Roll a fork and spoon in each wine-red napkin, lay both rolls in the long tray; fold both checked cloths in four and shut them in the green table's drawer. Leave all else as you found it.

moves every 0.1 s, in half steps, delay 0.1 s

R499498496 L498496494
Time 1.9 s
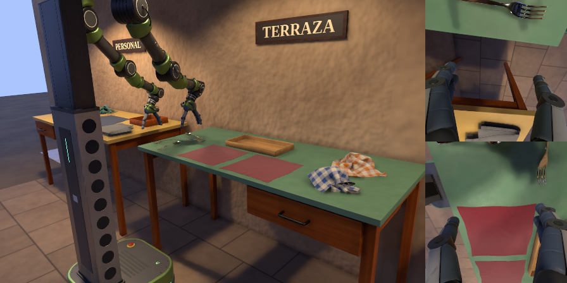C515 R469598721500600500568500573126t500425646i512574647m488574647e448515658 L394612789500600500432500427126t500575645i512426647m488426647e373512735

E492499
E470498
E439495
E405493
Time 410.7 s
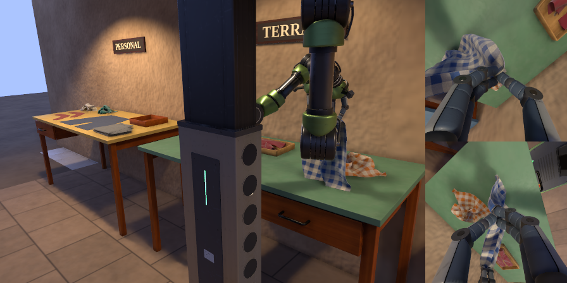C515 R627562553513598514408518464000t500493646i512506647m488507647e582564473 L619563614511599512519486597000t500510646i512495646m488497647e540557566

R492424523511510491500 L502414527507530501500
R490418521513510490500 L502414524507532501500
R490420519514510491500 L502418521507530501500
R493428516513508493500 L500426520507526501500
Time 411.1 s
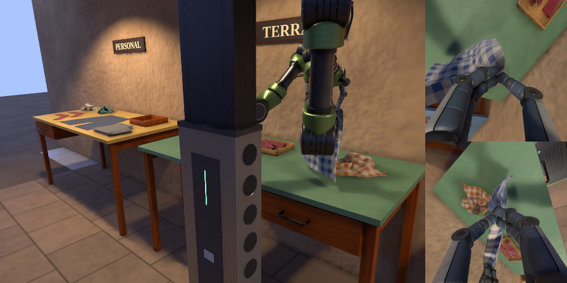C515 R626549557519596520408524470000t500493646i512506647m488506647e585564483 L620549619513598514535483592000t500510646i512495646m488497647e545554570

R495444511510506493500 L499442516506520500500i500514493
R496458507507504496500 L499458510503516500500
R496476504 L499476504503510500500
R497486500501502499500 L499486501
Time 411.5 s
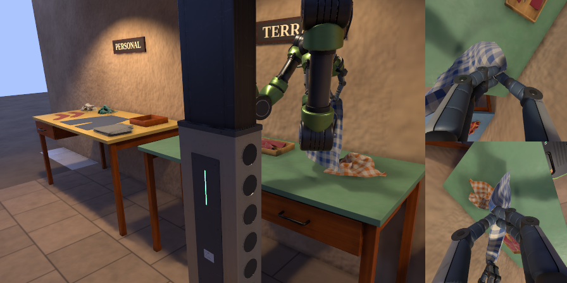C515 R625541559523594524408529475000t500493646i512505647m488506647e586563491 L620540622514598515545480587000t500509646i512496646m488497647e549551573

hold
hold
hold
hold
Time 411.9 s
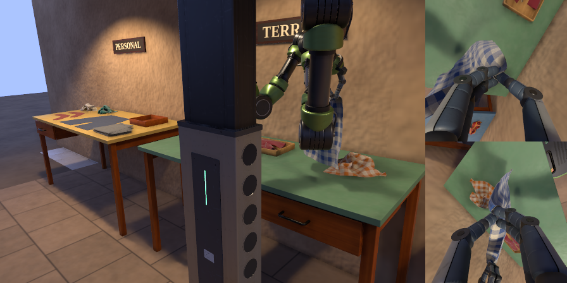C515 R625539559524594524408530475000t500493646i512505647m488506647e586562492 L621539622514598515547480586000t500509646i512496646m488497647e550551574

L499500499
hold
hold
hold
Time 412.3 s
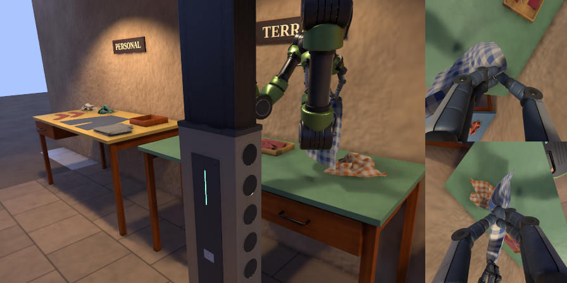C515 R625539559524594524408530475000t500493646i512505647m488506647e586562492 L621539622514598515547480586000t500509646i512496646m488497647e550551574

hold
hold
B500501499
B498505495
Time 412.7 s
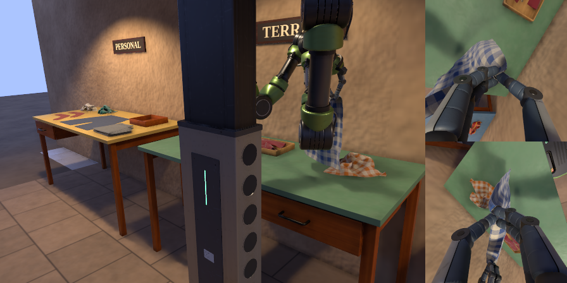C515 R625539559524594524408530475000t500493646i512505647m488506647e586562492 L621539622514598515547480586000t500509646i512496646m488497647e550551574

B496512489
B494521481
R490498502 B492529474
B490536468
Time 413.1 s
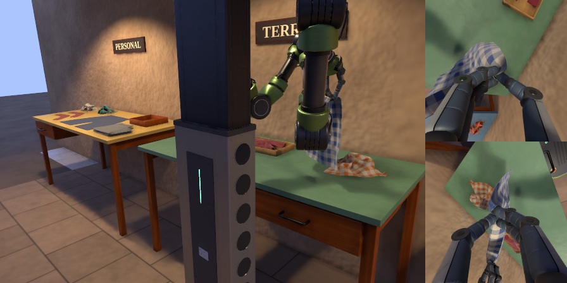C515 R623540558524594524407529479000t500493646i512505647m488506647e582562493 L621539621515598515550479584000t500509646i512496646m488497647e548551575

B489542462
B487549456
B486554451
B485559446
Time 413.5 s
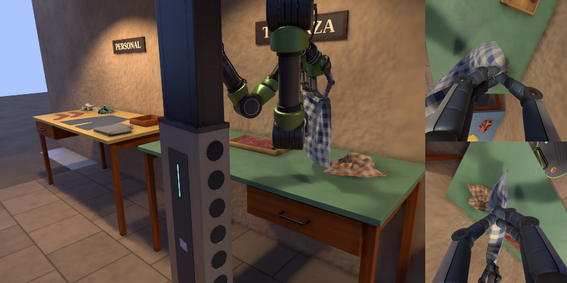C515 R612540558527594521405529490000t500493646i512505647m488506647e566562497 L617539620516598513559480578000t500509646i512496646m488497647e541551582

B485563442
B483568439
B483570437
B482572435
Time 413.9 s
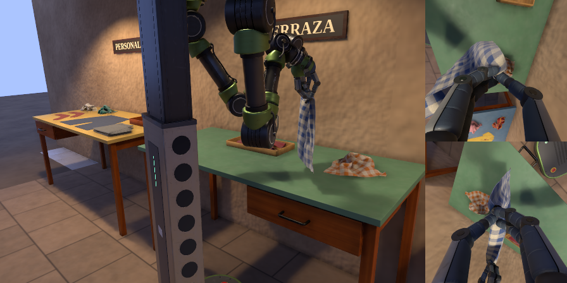C515 R598540558530594516405529506000t500493646i512505647m488506647e543562506 L613539619518598510571480567000t500509646i512496646m488497647e532551594

B482573433
B482574433
B483573434
B483572435
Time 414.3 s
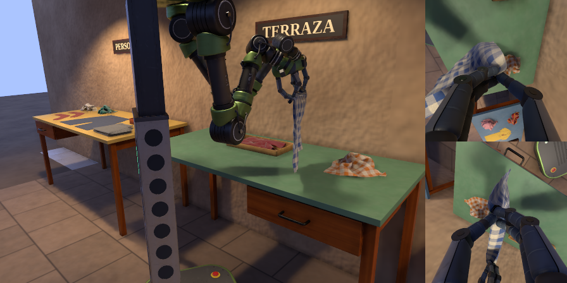C515 R582540562533594510407530524000t500493646i512505647m488506647e518562521 L608539619520598506583479552000t500509646i512496646m488497647e524551610

B483569437
B484566440
B485562444
B485558448
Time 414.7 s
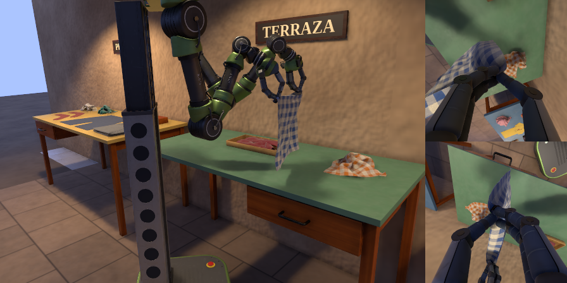C515 R568540569534594504413530540000t500493646i512505647m488506647e497562539 L604539620521598503591480537000t500509646i512496646m488497647e520551625

B486552453
B488546458
B490539464
B491532470
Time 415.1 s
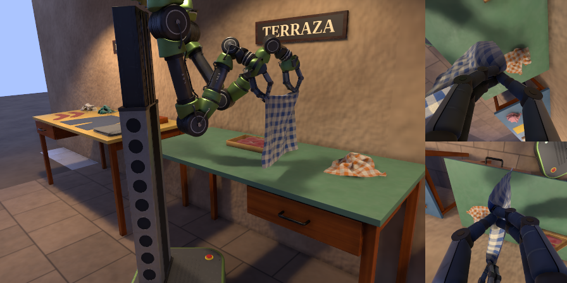C515 R558539575534594499419530551000t500493646i512505646m488506647e484562556 L601539621521598500595480524000t500509646i512496646m488497647e518551638

B493525477
B495518484
Rm500484492 B497510491
hold
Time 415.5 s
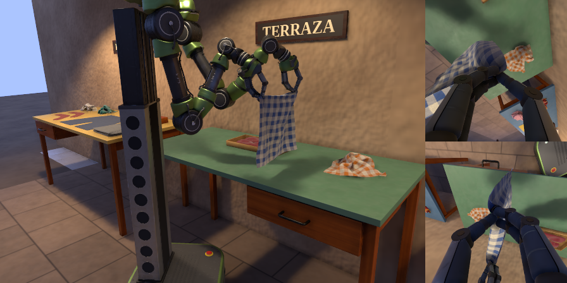C515 R555540578534594497422530556000t500493646i512505646m488506647e478562565 L600539621521598498596480519000t500509646i512496646m488497647e518551645

hold
hold
hold
hold
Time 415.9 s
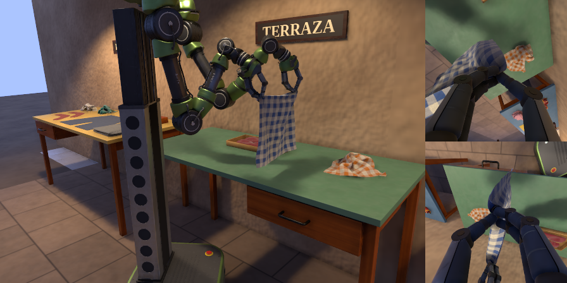C515 R554540577534594497423529556000t500493646i512505646m488506647e477562566 L600539620521598499596480518000t500509646i512496646m488497647e518551645

hold
hold
hold
hold
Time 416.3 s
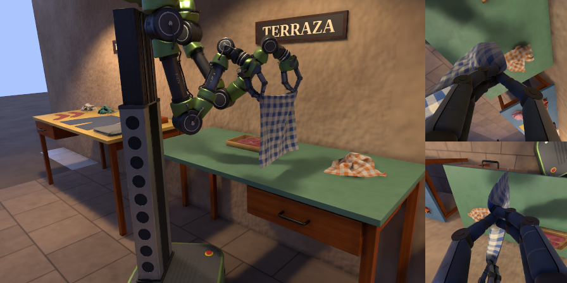C515 R554540578534594497423530556000t500493646i512505646m488506647e477562566 L600539621521598498596480518000t500509646i512496646m488497647e518551645

hold
hold
R497500506 L497500508
R496504517 L494504517
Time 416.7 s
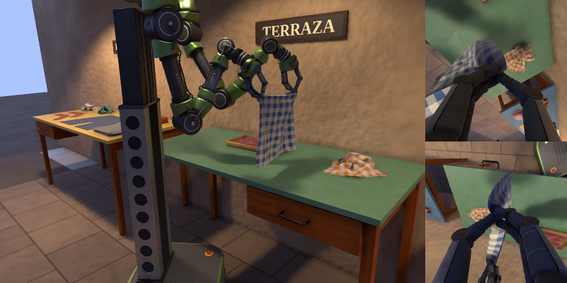C515 R554540578534594497423530556000t500493646i512505646m488506647e477562566 L600539621521598499596480518000t500509646i512496646m488497647e518551645

R494510531 L492510533500500502500
R491516543 L488516548
R491522558498502502500 L486522564498502504500
R490526568 L483526575
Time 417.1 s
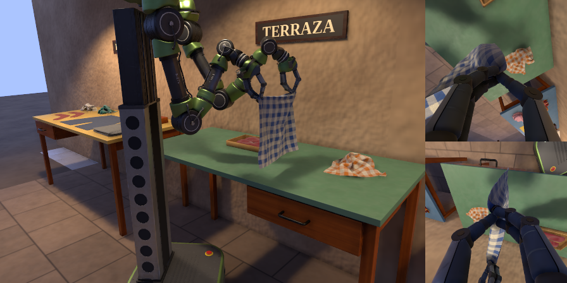C515 R554541583534594497423530556000t500493646i512505646m488506647e477562566 L599541626520598499596480518000t500509646i512496646m488497647e517552648

R487528572 L481530579498502504500
R484532570500502502500 L479534575
R479540563 L476540567500500504500
R476546553500502504500 L473544558500500504500
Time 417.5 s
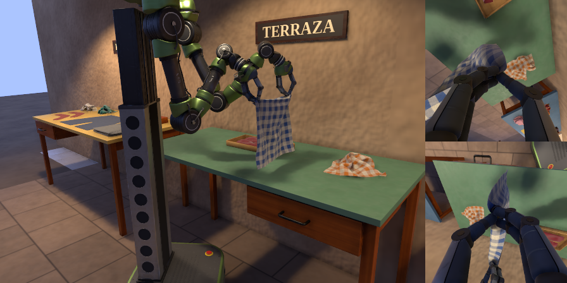C515 R552546594533594496423529557000t500493646i512505646m488506647e476562569 L596547638518598497597483517000t500509646i512496646m488497647e512556654

R471552544500500504500 L470550548500500504500
R470556536500500504500 L468556538500502504500
R471558530500500504500 L469558530500500504500
R475558523 L475558523500500504500
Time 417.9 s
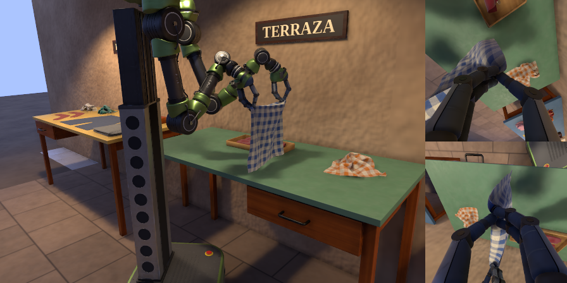C515 R548555601531595496423528557000t500493646i512505646m488506647e472563568 L592555646516599497597485517000t500509646i512496646m488497647e504559660

R484554514500500504500 L483554512
R492550503 L492550503
R503544494502500504500 L503544494
R510542485 L510540487
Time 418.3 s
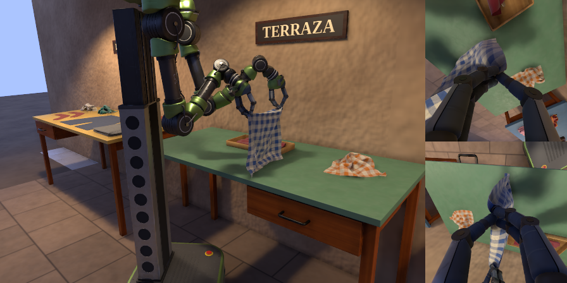C515 R546564604529596495422526557000t500493646i512505646m488506647e468564564 L589564648514599498598486517000t500509646i512496646m488497647e496561662

R518538480 L518538482
R519538476500500502500 L519538478
R523538473 L523538473
R527538471500500502500 L527538471500500502500
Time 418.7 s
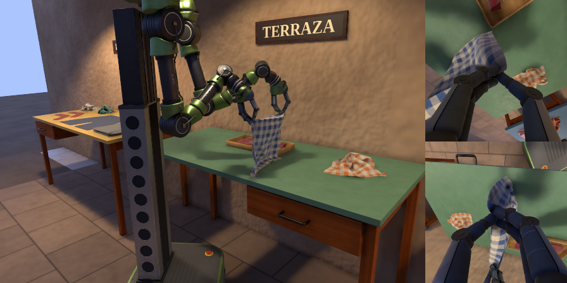C515 R549570601527596496422525557000t500493646i512505646m488506647e466564561 L592571646514599498598487517000t500509646i512496646m488497647e495562662

R530538468500500504500 L530536466
R534536464 L534536464
R536536463500500504500 L536536461
R538536461 L538536461500500502500
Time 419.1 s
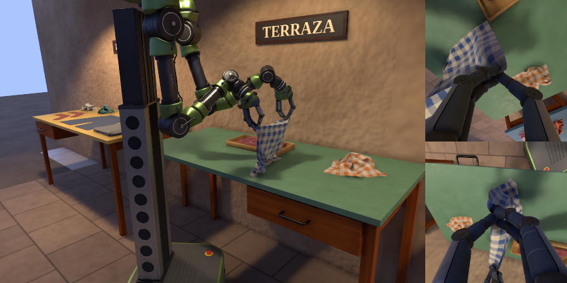C515 R554577595525597497421523557000t500493646i512505646m488506647e465564559 L598577640513599498598488517000t500509646i512496646m488497647e498561660

R538538461500500504500 L536538461
R536538461 L536536461
R536538461500500504500 L536538463
R536536461 L536536463500500500500
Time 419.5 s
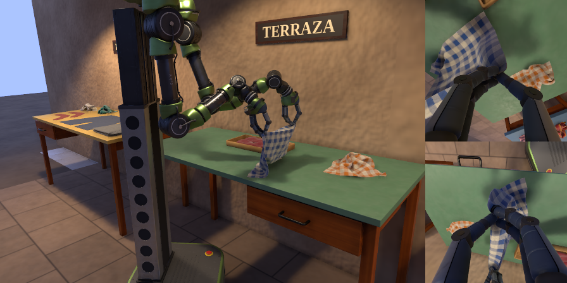C515 R560583589523597497421521558000t500493646i512505646m488506647e465564559 L604583634511599498598489517000t500509646i512496646m488497647e502559658

R538536461500500504500 L536536461
R538536461 L536536461500500502500
R538536461500500504500 L538536461
R538536461 L538536461500500502500
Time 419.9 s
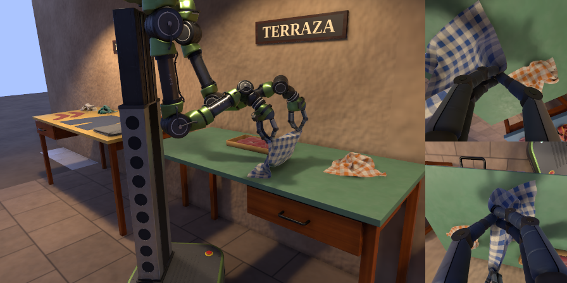C515 R567589583521598497420519557000t500493646i512505646m488506647e466564559 L610589628511599498598490517000t500509646i512496646m488497647e507558655

R538534461500500502500 L538534461
R538534461500500502500 L538534461
R538534461500500504500 L538534463500500502500
R538536461500500504500 L538534461
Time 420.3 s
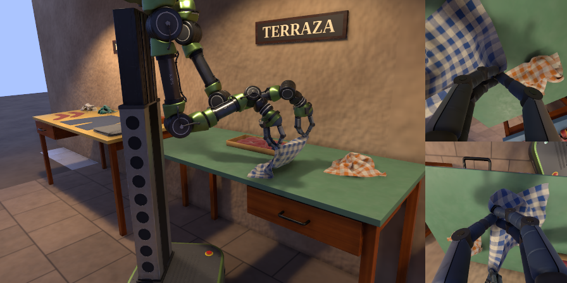C515 R573595577519598498420517558000t500493646i512505646m488506647e469564560 L617595622510600499598491517000t500509646i512496646m488497647e514554652

R538534463 L538534461
R538536461500500504500 L536534461
R538534461 L536534461500500500500
R538534461500500504500 L536534461500500502500
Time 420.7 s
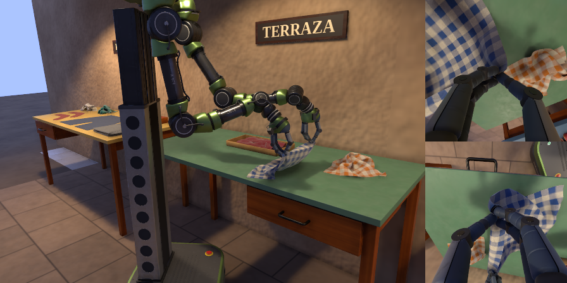C515 R579601570517599498420515558000t500493646i512505646m488506647e473563560 L623601615508600499598492517000t500509646i512496646m488497647e520550648

R534534466 L534532466
R529532470500500504500 L531532470
R520528480500500504500 L520528480500502502500
R507524491501500506500 L507524491
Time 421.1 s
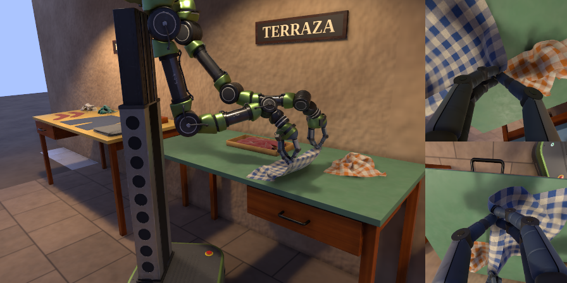C515 R585607565514599498419512558000t500493646i512505646m488506647e478563560 L629607610507600499598493517000t500509646i512496646m488497647e528544643

R495518505499500506500 L493518505500500504500
R482516516499500508500 L482514516
R475514525499500508500 L475514525500500504500
R471514528501500508500 L469514530500500504500
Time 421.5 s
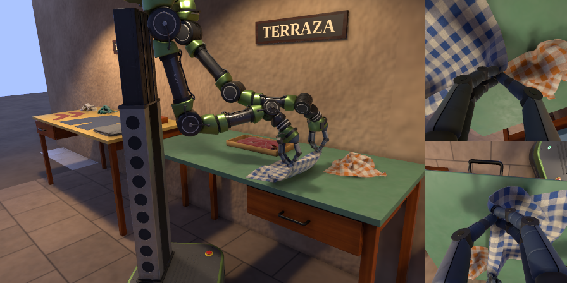C515 R585611565510599498419509558000t500493646i512505646m488506647e480562561 L628611610505600500598495517000t500509646i512496646m488497647e530542642

R469514530501500508500 L469514530
R467514530501500508500 L468514532500500504500
R468514532501500506500 L468514532
R466514532501500506500 L466514532500500504500
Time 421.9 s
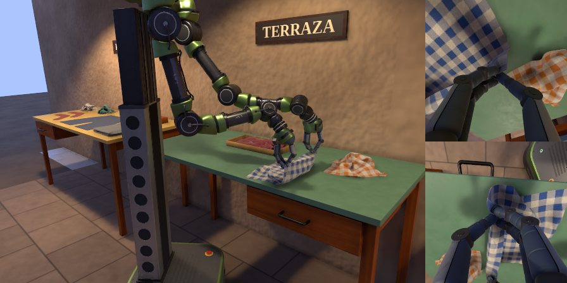C515 R580613570506600499418506558000t500493646i512505646m488506647e478562561 L623613615503600500598497517000t500509646i512496646m488497647e526546645

R466514532503500506500 L466514532
R466516532503500506500 L466514532
R467516530501500506500 L466516532500500502500
R469516530501500506500 L467518530500500504500
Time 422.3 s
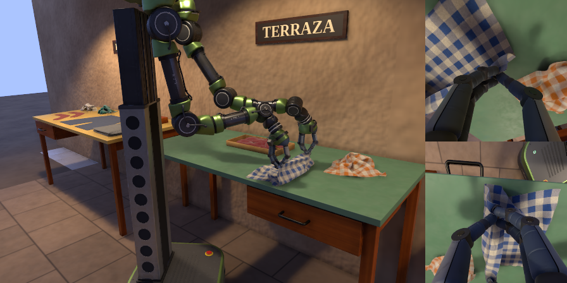C515 R574616575503600500418502558000t500493646i512505646m488506647e476563561 L618616620502600500599498517000t500509646i512496646m488497647e520550649

R471516528 L471518528
R473518525 L473518525
R475520523500500502500 L475518523
R476522521 L474520521
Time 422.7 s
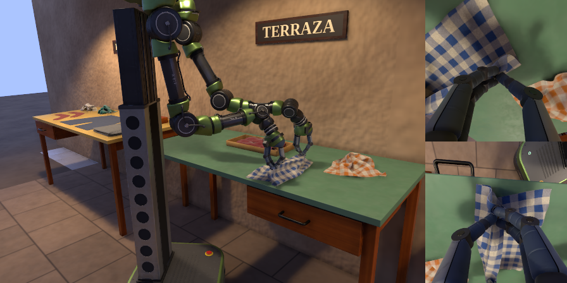C515 R570619580501600500418501558000t500493646i512505646m488506647e474563562 L614619625500600500599500517000t500509646i512496646m488497647e516553652

R476522521 L476520521
R476520519 L478520521
R480518519 L480518519
R482516516 L484516516
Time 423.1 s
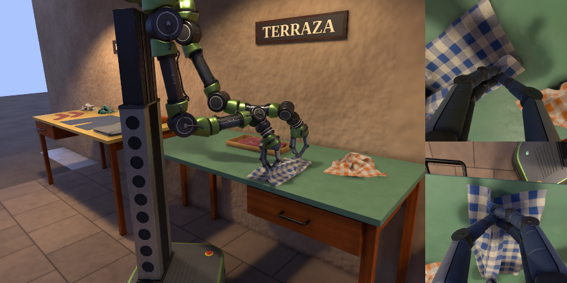C515 R566622583500600500418500558000t500493646i512505646m488506647e472563561 L610622628500600500599500517000t500509646i512496646m488497647e512555654

R486512514 L485512512
R489508509 L489508509
R493504505 L493504505
hold
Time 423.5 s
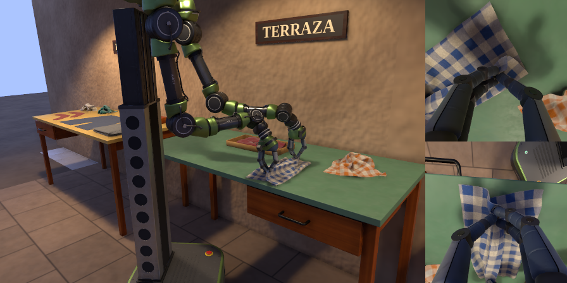C515 R565624585500600500418500558000t500493646i512505646m488506647e471563561 L608624630500600500599500517000t500509646i512496646m488497647e510557655

hold
hold
L498498500
hold
hold
R498500498
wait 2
R498500500500498500500 L498498500500496500500
R498500502500496500500 L496498500500492500500
R496502502500490500500 L496500502500484500500
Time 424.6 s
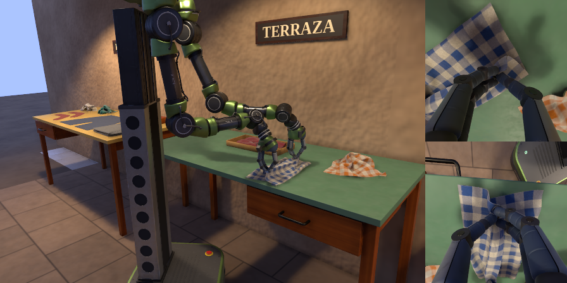C515 R564625585500600500418500558000t500493646i512505646m488506647e471563561 L608625630500600500598500517000t500509646i512496646m488497647e509557655

R493504505500486500500 L495502505500478500500
R491504505500482500500 L495504507500472500500
R491506507500478500500 L493506507500468500500
R491506507500478498500 L493506509500466500500
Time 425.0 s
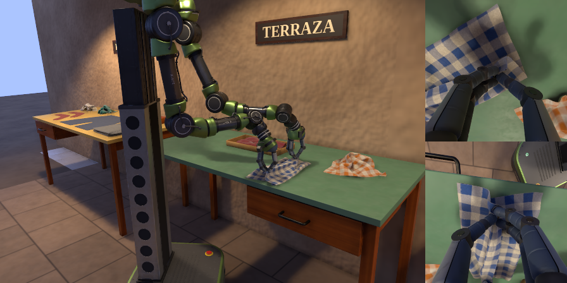C515 R564625586500600500415500552000t500493646i512505646m488506647e469564561 L607625631500600500596500528000t500509646i512496646m488497647e510557655

R491506507500478498500 L493506509500466498500
R491506507500478498500 L493506509500466500500
R491506507500478500500 L493506507500466500500
R493508507502478500500 L495506507500466500500
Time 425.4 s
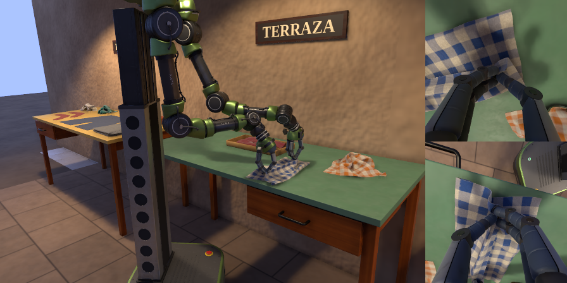C515 R562627587500600499409501541000t500493646i512505646m488506647e467564560 L606627632500600500589500545000t500509646i512496646m488497647e510556654

R495508505502480500500 L495508507500464500500
R495510505500480500500 L495510507502464500500
R492510503500480500500 L495508505500466500500
R492510503500482500500 L495508505500468500500
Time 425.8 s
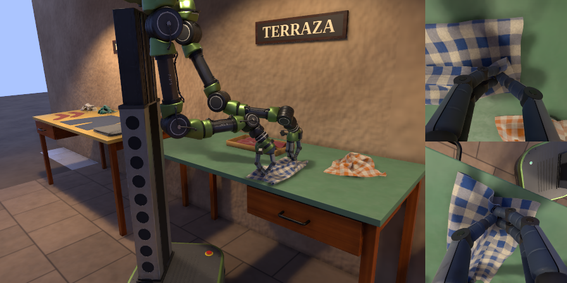C515 R562628588500600500405500530000t500493646i512505646m488506647e466564559 L606628633500600499578500562000t500509646i512496646m488497647e513555653

R492510503500484500500 L495508505500470500500
R494506503500486500500 L495508505502476500500
R496504502500490500500 L498504504502482500500
hold
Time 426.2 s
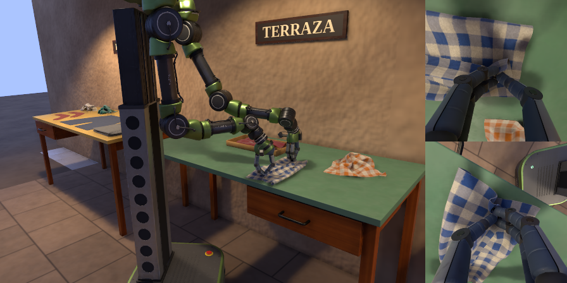C515 R561630588500600500402500521000t500493646i512505646m488506647e464564558 L605630634500600500567500575000t500509646i512496646m488497647e515554651

R498500500
hold
hold
hold
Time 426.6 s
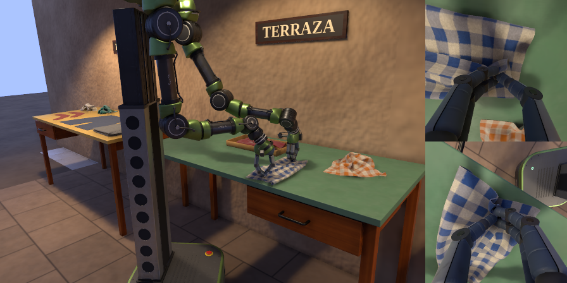C515 R561630588500600500402500518000t500493646i512505646m488506647e464564558 L605630634500600500563500577000t500509646i512496646m488497647e516553651

R496500502 L496498502
R493500505 L495500505
R489500507 L493500507
R485498510 L491498509
R483498512 L491498511
R481498512 L489498511
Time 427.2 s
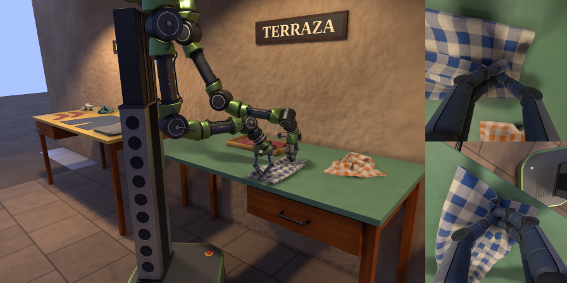C515 R560630589500600500402500518000t500493646i512505646m488506647e464564558 L604630635500600500563500577000t500509646i512496646m488497647e515554652

R483500510 L491498509
R487500508 L493498507
R491500505
hold
